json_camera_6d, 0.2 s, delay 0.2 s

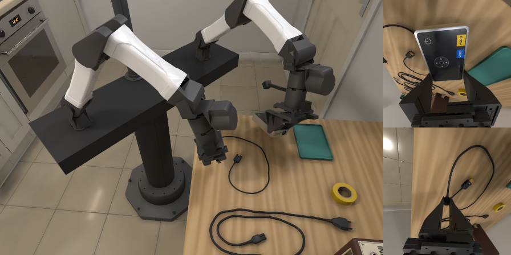R 77 83 788, 35 75 56, 94 -32 -15, 14. L 281 2 835, -5 93 36, 89 -12 45, 70. Camera 681, -2 -69 -72
{"right": {"position": [0.077, 0.083, 0.788], "rotation": [-0.063, -0.577, 0.815, 0.935, -0.319, -0.154], "gripper": 0.014}, "left": {"position": [0.281, 0.002, 0.835], "rotation": [-0.461, -0.339, 0.820, 0.886, -0.124, 0.446], "gripper": 0.070}}

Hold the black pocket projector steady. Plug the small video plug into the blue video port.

{"right": {"position": [0.095, 0.062, 0.789], "rotation": [-0.164, -0.569, 0.806, 0.821, -0.531, -0.209], "gripper": 0.004}, "left": {"position": [0.280, -0.005, 0.826], "rotation": [-0.672, -0.258, 0.694, 0.734, -0.115, 0.669], "gripper": 0.059}}
